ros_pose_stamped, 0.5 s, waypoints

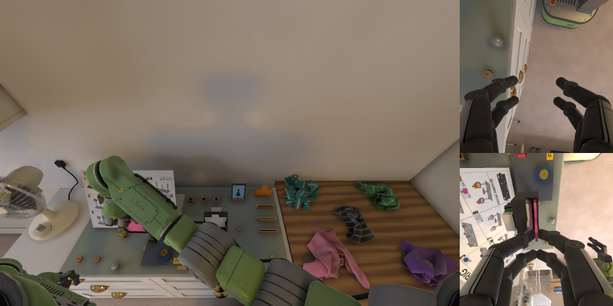R 391 371 301, 0 27 -96, -100 3 1, 0, tips 18 -7 147, 18 8 147, -18 5 146, -18 -6 146. L 196 550 138, 0 0 -100, -99 -16 0, 59, tips 18 38 146, 18 -37 147, -18 -37 147, -18 37 147. Base. Camera 115 4 887, 72 0 -70, 0 -100 0
right_pose: {position: {x: 0.3909, y: 0.3708, z: 0.3015}, orientation: {x: -0.689, y: 0.712, z: 0.100, w: 0.094}}
right_gripper: {position: 0.0000}
right_thumb: {thumb_x: 0.0181, thumb_y: -0.0070, thumb_z: 0.1466}
right_index: {index_x: 0.0184, index_y: 0.0083, index_z: 0.1471}
right_middle: {middle_x: -0.0184, middle_y: 0.0055, middle_z: 0.1459}
right_ring: {ring_x: -0.0184, ring_y: -0.0058, ring_z: 0.1457}
left_pose: {position: {x: 0.1961, y: 0.5496, z: 0.1381}, orientation: {x: 0.763, y: -0.647, z: 0.001, w: 0.002}}
left_gripper: {position: 0.0586}
left_thumb: {thumb_x: 0.0179, thumb_y: 0.0377, thumb_z: 0.1464}
left_index: {index_x: 0.0184, index_y: -0.0368, index_z: 0.1466}
left_middle: {middle_x: -0.0184, middle_y: -0.0374, middle_z: 0.1466}
left_ring: {ring_x: -0.0184, ring_y: 0.0375, ring_z: 0.1468}
base: {forward: 0.0000, left: 0.0000, turn_left: 0.000}

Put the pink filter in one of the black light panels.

right_pose: {position: {x: 0.3908, y: 0.3706, z: 0.3016}, orientation: {x: -0.689, y: 0.712, z: 0.099, w: 0.094}}
right_gripper: {position: 0.0128}
right_thumb: {thumb_x: 0.0181, thumb_y: -0.0148, thumb_z: 0.1463}
right_index: {index_x: 0.0184, index_y: 0.0156, index_z: 0.1467}
right_middle: {middle_x: -0.0184, middle_y: 0.0137, middle_z: 0.1460}
right_ring: {ring_x: -0.0184, ring_y: -0.0137, ring_z: 0.1460}
left_pose: {position: {x: 0.1957, y: 0.5494, z: 0.1383}, orientation: {x: 0.763, y: -0.647, z: 0.001, w: 0.002}}
left_gripper: {position: 0.0585}
left_thumb: {thumb_x: 0.0179, thumb_y: 0.0376, thumb_z: 0.1464}
left_index: {index_x: 0.0184, index_y: -0.0372, index_z: 0.1467}
left_middle: {middle_x: -0.0184, middle_y: -0.0375, middle_z: 0.1466}
left_ring: {ring_x: -0.0184, ring_y: 0.0377, ring_z: 0.1466}
base: {forward: 0.0001, left: -0.0001, turn_left: 0.000}
